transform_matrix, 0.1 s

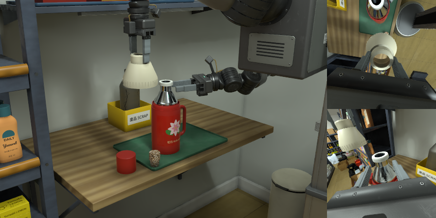R 473 11 253, 61 79 -7, 79 -61 0, 60. L 472 200 387, 1 -1 -100, -99 17 -1, 58. Base. Camera -328 975 588, 63 -70 -32, -74 -67 0
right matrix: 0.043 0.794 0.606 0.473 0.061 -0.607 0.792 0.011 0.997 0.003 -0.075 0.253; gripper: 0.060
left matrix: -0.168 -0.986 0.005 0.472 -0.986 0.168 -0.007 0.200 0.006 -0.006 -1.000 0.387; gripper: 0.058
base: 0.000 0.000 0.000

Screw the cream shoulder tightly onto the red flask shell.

right matrix: 0.091 0.738 0.668 0.448 0.096 -0.674 0.732 -0.022 0.991 -0.003 -0.133 0.243
left matrix: -0.168 -0.986 0.006 0.471 -0.986 0.168 -0.006 0.199 0.005 -0.007 -1.000 0.387; gripper: 0.046
